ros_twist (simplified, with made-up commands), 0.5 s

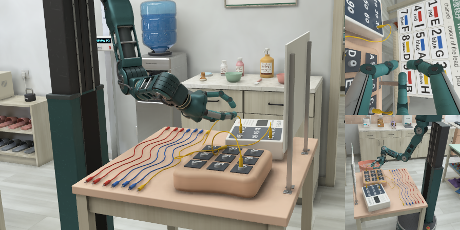R 526 -100 208, 80 55 -24, 53 -46 71, 21, tips 0 -19 152, 16 9 152, -16 9 152. Base. Camera 911 -1449 552, -39 89 -24, 92 39 -4

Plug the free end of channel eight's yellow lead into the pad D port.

twist: {linear: {x: -0.066, y: -0.003, z: -0.044}, angular: {x: 0.71, y: 0.85, z: -0.83}}
gripper: {position: 0.021}
thumb: {thumb_x: 0.000, thumb_y: 0.000, thumb_z: 0.000}
index: {index_x: 0.000, index_y: 0.000, index_z: 0.000}
middle: {middle_x: 0.000, middle_y: 0.000, middle_z: 0.000}
cmd_vel: {linear: {x: 0.000, y: 0.000}, angular: {z: 0.000}}
